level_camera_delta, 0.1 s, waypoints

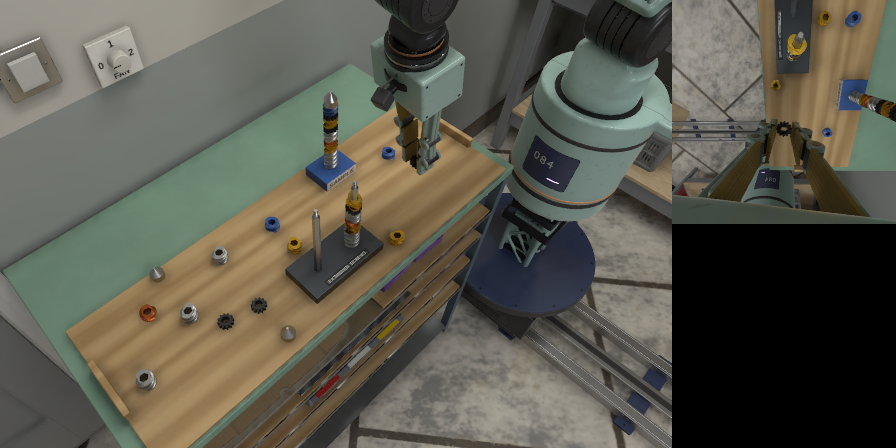R 151 668 658, 15 98 11, -58 0 82, 28. Camera 858, 0 80 60, 100 0 0

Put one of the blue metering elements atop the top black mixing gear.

R400445428499486501493
